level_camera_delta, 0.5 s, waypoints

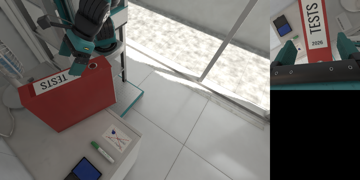R -206 349 348, -54 77 -34, -54 -1 84, 94. Camera 693, 3 83 56, 100 -3 0

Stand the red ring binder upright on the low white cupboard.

R389536431522498465500
